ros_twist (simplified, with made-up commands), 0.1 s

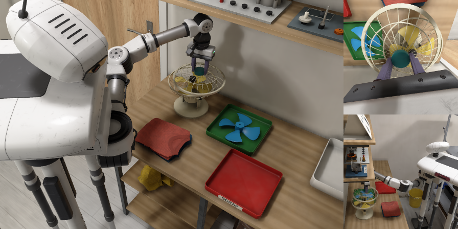R 579 480 260, 1 1 -100, -88 47 -1, 46. Base. Camera 375 -646 1059, 5 73 -69, 100 -7 0

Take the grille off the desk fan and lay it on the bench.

twist: {linear: {x: 0.118, y: -0.215, z: -0.003}, angular: {x: 0.00, y: 0.00, z: 0.00}}
gripper: {position: 0.036}
cmd_vel: {linear: {x: 0.000, y: 0.000}, angular: {z: 0.00}}
